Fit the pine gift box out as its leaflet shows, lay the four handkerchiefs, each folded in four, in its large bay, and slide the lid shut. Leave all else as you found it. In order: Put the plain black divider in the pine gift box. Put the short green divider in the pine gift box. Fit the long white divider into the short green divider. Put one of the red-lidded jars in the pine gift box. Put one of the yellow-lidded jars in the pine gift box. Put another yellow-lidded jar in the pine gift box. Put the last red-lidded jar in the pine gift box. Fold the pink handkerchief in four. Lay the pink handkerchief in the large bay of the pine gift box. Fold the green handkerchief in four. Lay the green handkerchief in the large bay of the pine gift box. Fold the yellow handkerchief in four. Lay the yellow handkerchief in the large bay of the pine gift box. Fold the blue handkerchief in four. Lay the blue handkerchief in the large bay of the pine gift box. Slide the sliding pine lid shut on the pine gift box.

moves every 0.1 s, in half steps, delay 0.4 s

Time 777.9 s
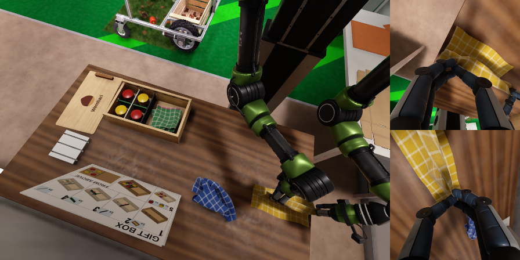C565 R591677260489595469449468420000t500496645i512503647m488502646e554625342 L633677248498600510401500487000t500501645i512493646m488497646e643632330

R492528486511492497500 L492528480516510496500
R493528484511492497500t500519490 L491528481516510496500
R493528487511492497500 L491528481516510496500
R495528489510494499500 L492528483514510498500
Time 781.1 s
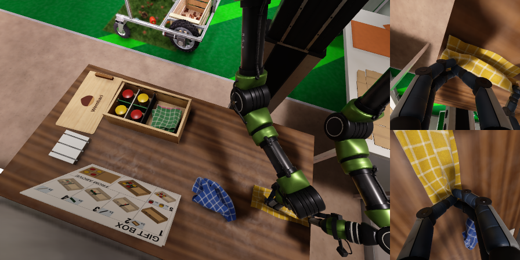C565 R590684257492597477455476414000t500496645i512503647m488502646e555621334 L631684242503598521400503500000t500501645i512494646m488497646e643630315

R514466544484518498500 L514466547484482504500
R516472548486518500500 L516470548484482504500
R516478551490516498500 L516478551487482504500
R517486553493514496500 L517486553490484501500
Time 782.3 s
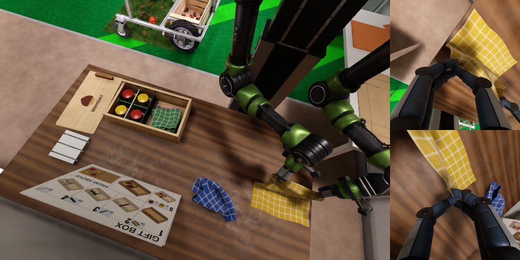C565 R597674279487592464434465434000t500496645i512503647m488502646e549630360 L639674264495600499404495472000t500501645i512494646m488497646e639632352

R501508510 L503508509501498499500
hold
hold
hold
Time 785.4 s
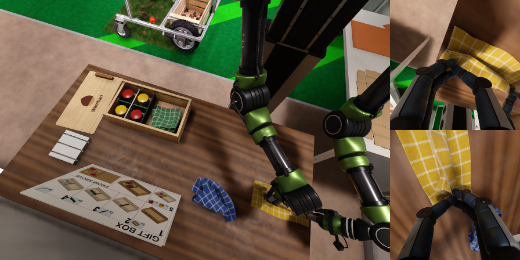C565 R591689261494599484457483411000t500496645i512503647m488503646e556621334 L632689245506595530400507497000t500501645i512495646m488497647e643630316

R489516480504494499500 L491514479510508499500
R491512481 L491510481506506500500
R491510481 L491508481504504502500
R492506483 L490506484501504501500
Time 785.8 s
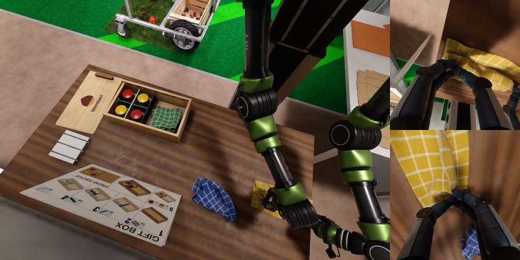C565 R589693256496599490464489407000t500496645i512503647m488503646e557614325 L630693241508592538400507504000t500501645i512494646m488497647e643626304

R492504486 L492504486
R493504490 L496504490501502501500
hold
R499500499 L499500499
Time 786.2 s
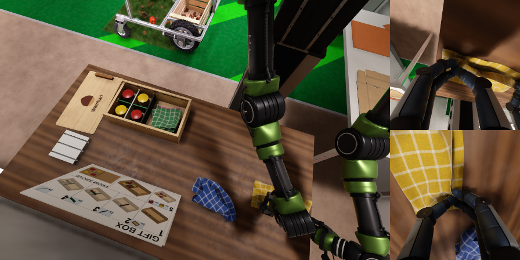C565 R588696252497600492466492406000t500496645i512503647m488503646e558609318 L629695237510590543401507509000t500501645i512494646m488497647e642622296

hold
hold
hold
hold
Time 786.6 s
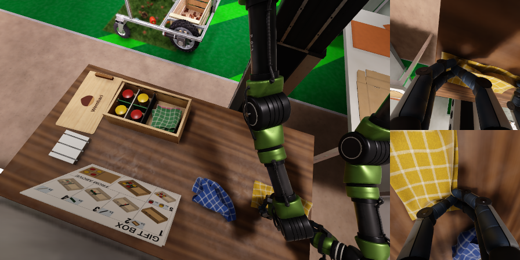C565 R587697250497600492466492406000t500496645i512503647m488503646e559605314 L628696235510589543401506510000t500501645i512494646m488497647e642620292

L499498501
R497498503t500516491i500487493m500487494 Lt500487492i500510495m500511494
R496498498t500505496i500497497m500497497 L497498500t500498497i500503498m500502498
R496500496t500493499i500507499m500507499 L499498499t500510500i500495500m500492500
R494500494t500489501i500511500m500511500 L497498497t500513501i500491501m500489500
R494500494497500500500t500488502i500511501m500512501 L497500497t500512501
R494498494i500508501 L497500497t500507501
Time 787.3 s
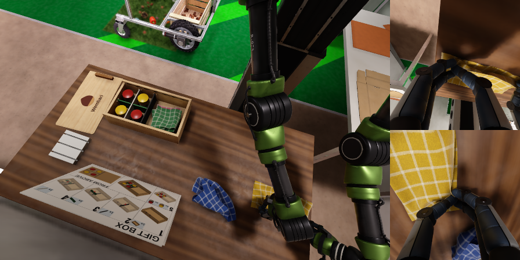C565 R587697249497600492466491406000t500496645i512503647m488503646e559605313 L628697235510589543401506510000t500501645i512494646m488497647e642620292

R496498496t500492500i500508500m500508500 L497500497499502499500t500507500i500494500m500493500
R496498496496500501500t500495500i500505500m500505500 Lt500506500i500494500m500494500
R496496496 L497498500
R496498496496500501500 L497498500500500500500
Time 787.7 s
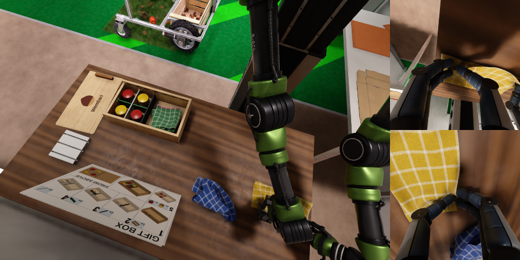C565 R586697248497600492466491406007t500487645i512512646m488512646e559603311 L628697234510589543401506510007t500513645i512488647m488488646e641619291

R494496494496500501500 L497498497i500499500
R494498494494500503500
R494496494
R496498496496500501500 L497498500
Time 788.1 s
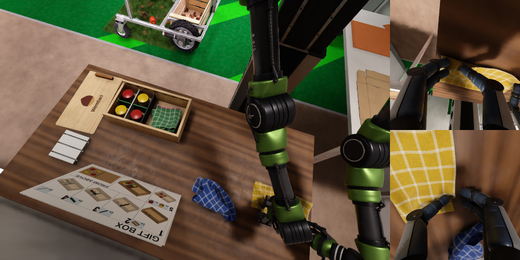C565 R586698247496599490466489406021t500480646i512518647m488519646e559602311 L628697233511590543401507511021t500520645i512482647m488482646e641619290

R496496496496500501500 L497498500
hold
hold
hold
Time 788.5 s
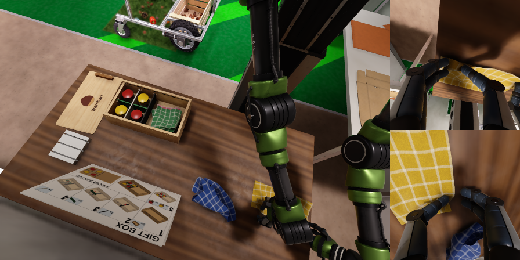C565 R585698245495599487467487407022t500480646i512519647m488519646e559602311 L627697232511590543401506511022t500520645i512481647m488481646e641618289

hold
hold
hold
R498496507
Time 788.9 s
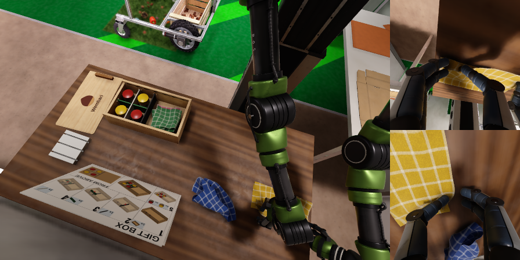C565 R585697244495599486467485407022t500480646i512519647m488519646e559602311 L627697232511590543401506511022t500520645i512481647m488481646e641618288

hold
hold
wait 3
R500494503t500498500i500502500m500502500 L499494501t500502500i500498500m500498500
R499490501497502500500 L499490501497500500500
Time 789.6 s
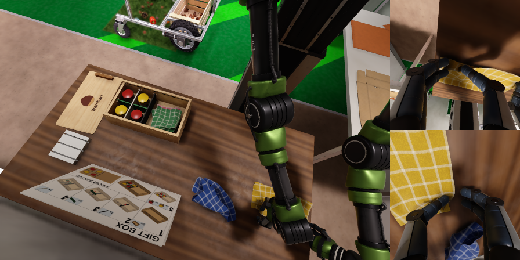C565 R585697244495599486467485407022t500480646i512519647m488519646e559603312 L627697232511590543401506511022t500520645i512481647m488481646e641618288

R499484501496506498500i500502500 L499484501493500498500
R499480501494510500500 L499480501489502500500
R499474501494512500500 L497472503486502500500
R500468503492514500500t500496500i500504500m500504500 L497468503486502500500t500504500i500496500m500496500
R501466507493518498500 L496466504486502500500
R505468511493522496500i500504500 L497468506489502500500
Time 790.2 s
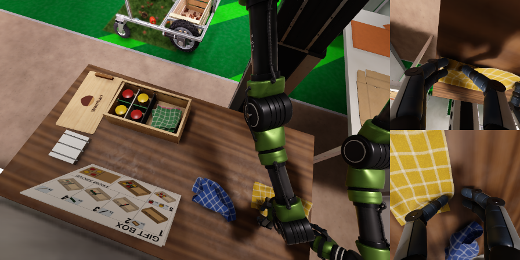C565 R585696244495599485466484407025t500478646i512520647m488521646e559605313 L627696232511590542401507511026t500522645i512479647m488479646e641619289

R507470516493530493500t500498500 L496472510490502501500
R509474519493536490500 L497474508491504503500
R509474521492542488500 L497476511493504504500
R512474524493544487500 L497476511493504504500
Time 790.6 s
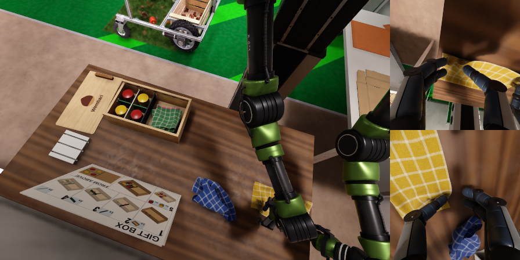C565 R585692244493598482458480411030t500476646i512523647m488523646e557610319 L627692231511593534401508511031t500525645i512477647m488477646e641622296

R512472527493544487500 L495476513494504503500
R513472529493544487500 L495476513494504503500
R513472529493544487500 L497474511494504503500
R515474530493546487500 L497474514493504504500
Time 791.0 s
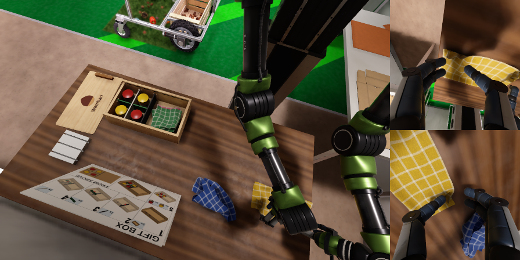C565 R586687246494598479441480422034t500474646i512525647m488525646e554616326 L626687232511595529401507513034t500526645i512475647m488475646e641624300

R515474527493546487500 L497474514493504504500
R515474527493544487500 L497476514493502504500
R512474524495540489500 L497478511494502503500
R511478523493536490500 L497480511496502501500
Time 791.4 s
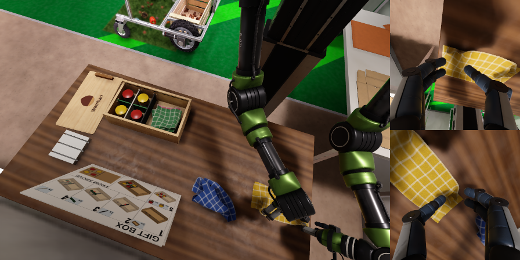C565 R589683250495597477422482440034t500474646i512525647m488525646e552622336 L626684234509596525401506515034t500526645i512475647m488475646e641626304

R508484517496528493500 L497484508496502501500
R507488513497518494500 L497488506
R503494509497510497500
hold
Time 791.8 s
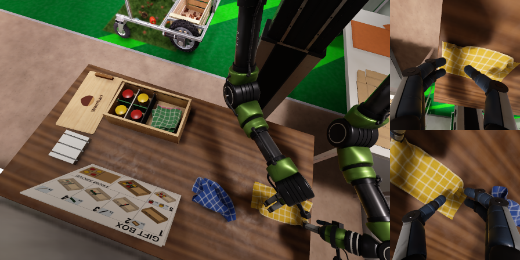C565 R591679254496597474408486462034t500474646i512525647m488525646e550626344 L626680236508597521401504516034t500526645i512475647m488475646e641627307

hold
hold
hold
hold
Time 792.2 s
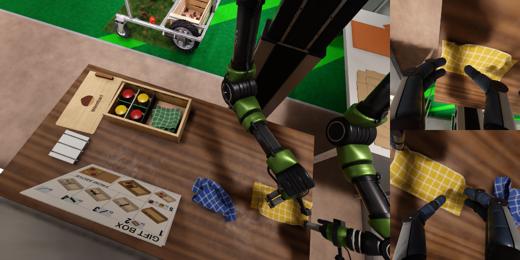C565 R593676256496596473404489475034t500474646i512525647m488525646e549628348 L625678236507598520402504517034t500526645i512475647m488475646e641628309

R499498501
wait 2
R503502503500504500500 L497500503500502500500t500503500i500497500m500497500
R508504506500508497500 L493500504
R520510509500516497500 L484502504500504500500
R528516512499524496500 L479504504501506501500
R539522515499532493500 L470508504503508500500
R545528518497540491500 L466508502504508502500
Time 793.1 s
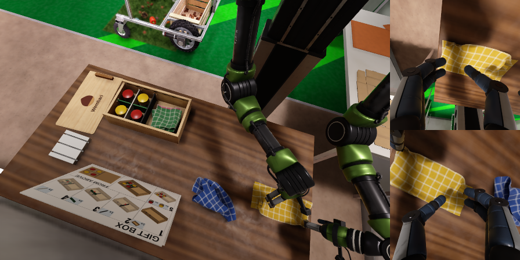C565 R593677256495596473404488476034t500474646i512525647m488525646e549628349 L625678236507598520402504517035t500527645i512475647m488475646e641628309

R550530518497542491500 L462510503504510502500
R550530518497544491500 L463510505504510502500
R548530518497542491500 L464512506503510500500
R543532517497540494500 L464512506503510500500
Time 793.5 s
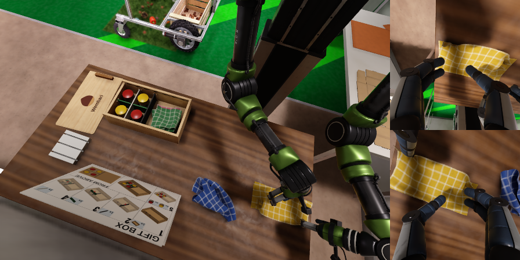C565 R597679258494596473401490488034t500474646i512525647m488525646e550628351 L622679237507598520402503520040t500529645i512472647m488472647e641627308

R535534514497532497500 L466514508501510499500
R528534509499524501500 L467514509500510497500
R521534505500518503500 L470516509497508497500
R518534502501514504500 L470516509496508496500
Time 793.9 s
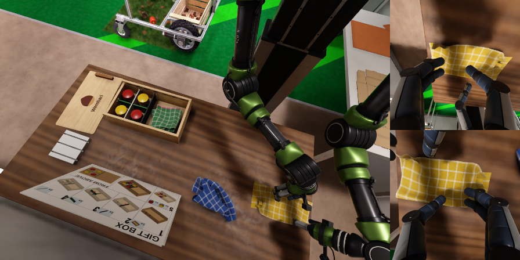C565 R605684260492596474401495513034t500474646i512525647m488525646e552629353 L616681237508597522403502526040t500529645i512472647m488472647e639627306

R514530500501512504500 L473514509497508497500
R513526502501510504500 L477512511499508496500
R508520503500508503500 L483510508
R504514502 L487506507
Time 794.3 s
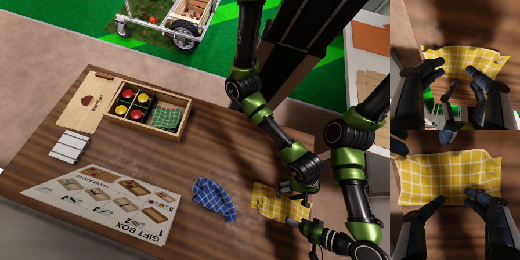C565 R610690262488596475404495529034t500474646i512525647m488525646e554628353 L611684238511597522405503531040t500529645i512472647m488472647e637626305

L493502504499502499500
hold
hold
hold
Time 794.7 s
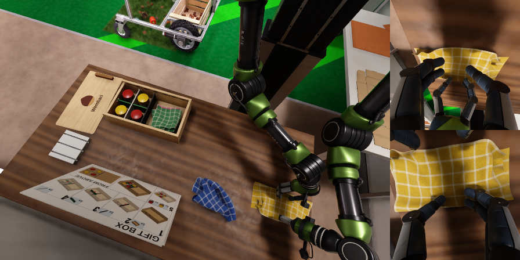C565 R613695262484596477407492535034t500474646i512525647m488525646e557627351 L607686239514597521406506535040t500529645i512472647m488472647e635626306

R498500504
R498504504
R496506504
R496508504499500499500
R496508504
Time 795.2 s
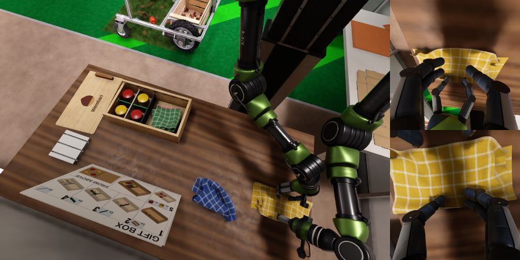C565 R613696261483596477407492536034t500474646i512525647m488525646e557627351 L607687239515597520407507536040t500529645i512472647m488472647e635626306

hold
R497502503
hold
hold
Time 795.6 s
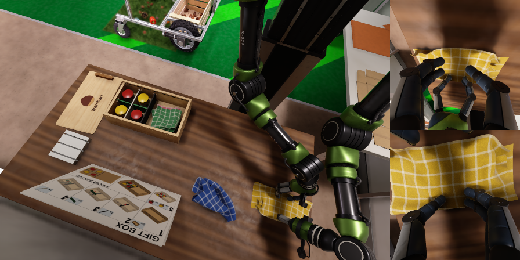C565 R612698262484596477407493536034t500474646i512525647m488525646e557627351 L607687239515597520407507536040t500529645i512472647m488472647e635626306

hold
R500500503
R499502501
R499506501
R497506500
R497508500
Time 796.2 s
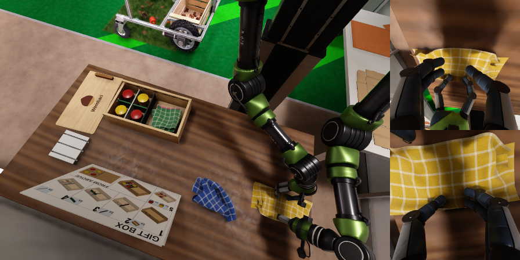C565 R612698262484596477407493536034t500474646i512525647m488525646e557627351 L607687239515597520407507536040t500529645i512472647m488472647e635626306

hold
hold
L499500501
hold
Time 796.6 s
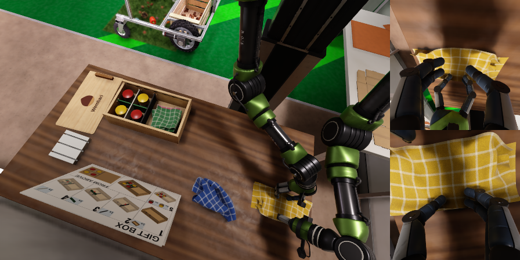C565 R612699262484596476407493536033t500474645i512525647m488525646e557627351 L607686239515597520407507536040t500529645i512472647m488472647e635626306

Rt500498501
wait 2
Rt500504501i500495500m500496501
hold
Rt500505500i500495500m500495500
Rt500506500i500494500m500494500
Rt500506500i500495500m500494500
Rt500505500i500494500
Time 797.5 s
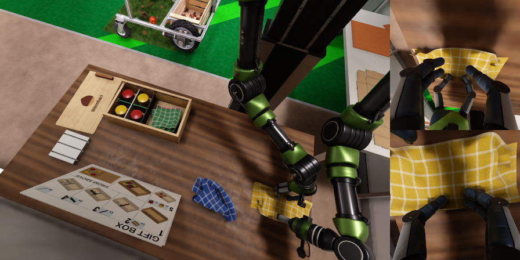C565 R612699262485596476407494535032t500475645i512525647m488525646e557627351 L607687239515597520407507536040t500529645i512472647m488472647e635626306

Rt500506500i500494500m500494500
Rt500506500i500494500m500494500
Rt500506500i500494500
Rt500506500i500494500m500494500
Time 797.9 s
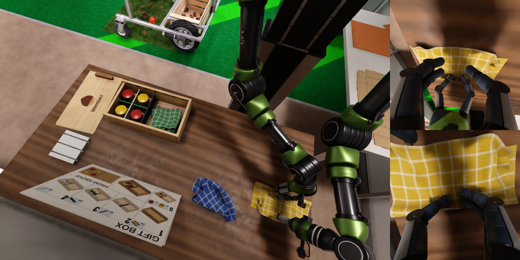C565 R612699261484596477407493536021t500481646i512518647m488521647e557627351 L607687239515597520407507536040t500529645i512472647m488472647e635626306

Rt500506500i500494500m500494500
Rt500506500i500494500m500494500
Rt500506500i500494500m500493500
R498506504t500506499i500494499m500493499
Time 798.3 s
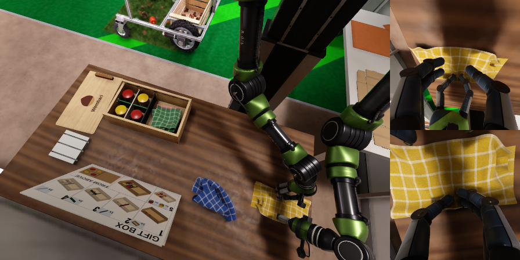C565 R612699261484596477407493536010t500488646i512511647m488520647e557627351 L606687239515597520407507536040t500529645i512472647m488472647e635626306

Rm500493499
Rt500504499m500493499
R500508503
Rm500494500
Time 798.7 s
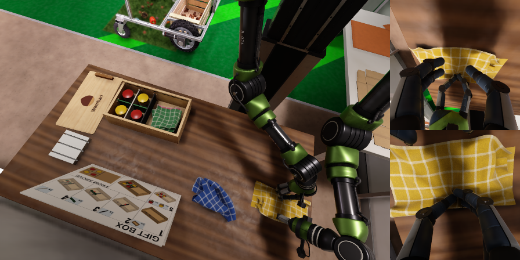C565 R612699261483596477407493536000t500494646i512505647m488518647e557627351 L606687239515597520407507536040t500529645i512472647m488472647e635626306

hold
Rm500494500
R498508504m500493500
hold
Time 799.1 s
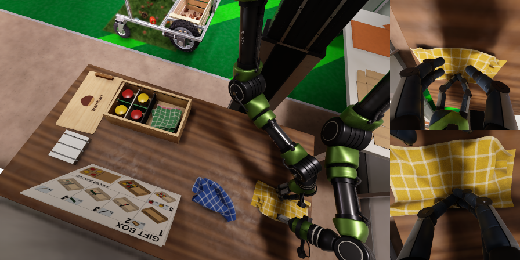C565 R612699261484596477407493536000t500496647i512505648m488514647e557627351 L607687239515597520407507536040t500529645i512472647m488472647e635626306

Rm500493499
R500508506m500492499
hold
Rt500506497i500494497m500495498
Rt500514493i500488495m500489495
Rt500521488i500482491m500484492
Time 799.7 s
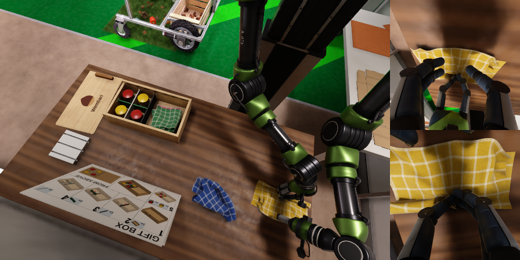C565 R612698261484596477407493536000t500496647i512504648m488510648e557627351 L606687239515597520407507536040t500529645i512472647m488472647e635626306

R498506504t500522486i500481490m500482491
hold
R498506504t500521487
R498508504
hold
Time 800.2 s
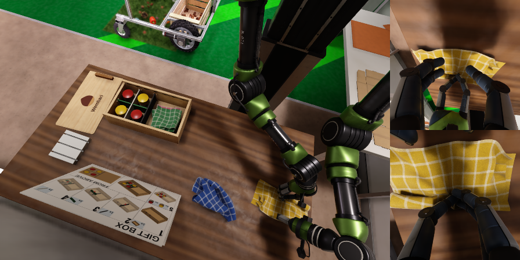C565 R612699261484596477407493536000t500498646i512502647m488509647e557627351 L607687239515597520407507536040t500529645i512472647m488472647e635626306

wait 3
R498506504 L497498494
Rt500520488i500483491 L496498487
R498504504t500513492i500489494m500487495 L493498481
Rt500502497i500498497m500493498 L495498480
Rt500488500i500511499m500504500 L495500480
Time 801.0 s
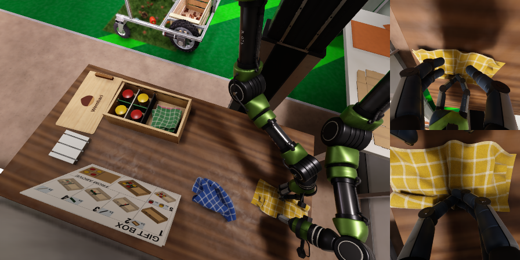C565 R612699261484596476407493536000t500499645i512502647m488509646e557627351 L607687239515597520407507536040t500529645i512472647m488472647e635626306

Rt500493501i500505500m500499500 L495498480
R498504504t500484501i500512501m500509501 L495498480
Rt500491501i500506501m500507501 L493498481
Rt500486500i500511500m500515501 L493498481
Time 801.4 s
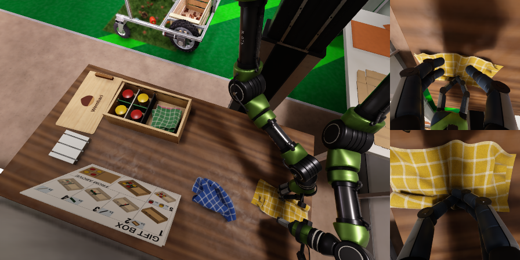C565 R612699261484596477407493536000t500497645i512503646m488508646e557627351 L606687236515597520407507536040t500529645i512472647m488472647e634625303

Rt500496500i500504500m500511501 L492498480
Rt500491500i500509500m500517501 L493498481
Ri500506500 L493498479
Rt500489500i500508500m500515500 L495498480
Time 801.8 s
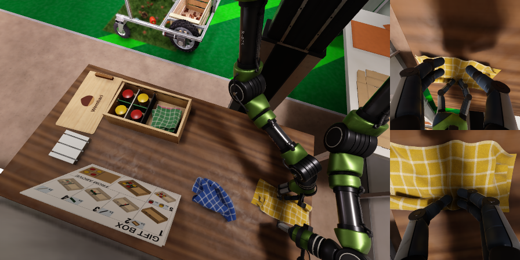C565 R612699261484596477407493536012t500484645i512513647m488512646e557627351 L605687233515597520407507536040t500529645i512472647m488472647e633624299

Rt500490501i500506500m500511500 L495498480
Rt500489501i500506500m500510500 L495498480
Rt500490501m500499500 L493500481
Rt500496501i500499500m500499500
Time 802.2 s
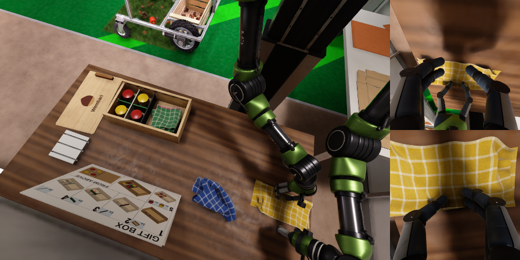C565 R612699262484596477407493536030t500477645i512522647m488527646e557627351 L604687229515597520407507536040t500529645i512472647m488472647e632622296

Rt500508499i500492499m500493500 L497498494
Rt500518496i500486497m500488498
Rt500524493i500483495m500484497
Rt500516495i500488496
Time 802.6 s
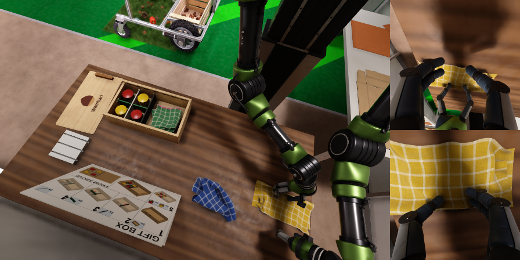C565 R612699262484596476407493536046t500469645i512528647m488535646e557627351 L603687225515597520407507536040t500529645i512472647m488472647e631619292

Rt500505500i500495500m500494500
Rt500494504i500502503m500502502
Rt500492505i500504503m500504502
Rt500495503i500502502m500503502
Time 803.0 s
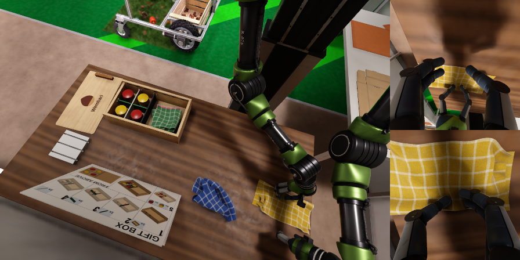C565 R612699262484596477407493536014t500487641i512513643m488523644e557627351 L603687225515597520407507536040t500529645i512472647m488472647e631619291

Rm500502501
hold
hold
R497496503
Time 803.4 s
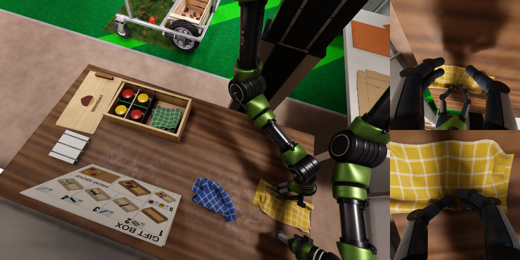C565 R612699262484596477407493536015t500484644i512513645m488521645e557627351 L603687225515597520407507536040t500529645i512472647m488472647e631619291

R497490503t500499501m500502501
R497484503
R500482503i500501501
R500484503t500490501i500513501m500504501
Rt500488500i500514500m500506500
Ri500512500m500505500
hold
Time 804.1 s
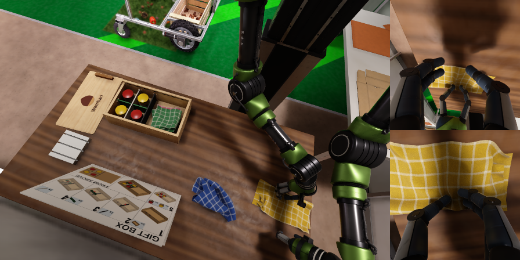C565 R612698262484596477407493536018t500483645i512513646m488522646e557627351 L603687225515597520407507536040t500529645i512472647m488472647e631619291

hold
hold
R500498500501502499500
R500498500503502497500
